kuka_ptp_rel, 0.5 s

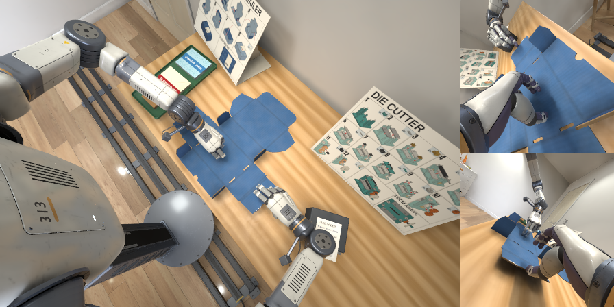R joints 17 41 -29 69 125 -82 -106, 443 -216 63, -1 64 -77, -2 77 64, 48, tips 15 12 124, 24 75 125, 6 75 125, -10 40 66, -21 39 60. L joints 59 38 -103 100 66 -27 -25, 428 47 18, 15 -1 -99, -3 100 -2, 51, tips 15 -12 124, 23 -76 125, 6 -81 125, -10 -40 66, -21 -39 59. Torso joints 800. Base. Camera 345 -238 798, 15 28 -95, 77 -64 -7

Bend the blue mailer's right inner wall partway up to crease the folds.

R: PTP_REL {A1 -0.80, A2 0.16, A3 0.65, A4 4.15, A5 1.74, A6 1.44, A7 2.66}
R: GRIP(30.6)
R: SET_thumb({thumb_x 1.0, thumb_y 6.3, thumb_z -1.0})
L: PTP_REL {A1 -0.03, A2 -0.21, A3 0.11, A4 0.02, A5 -0.41, A6 -0.29, A7 0.46}
L: GRIP(54.9)
L: SET_thumb({thumb_x 0.5, thumb_y -1.2, thumb_z 0.3})
L: SET_index({index_x 0.2, index_y -4.2, index_z -0.9})
SET_base({forward 0.0, left 0.4, turn_left 0.03})
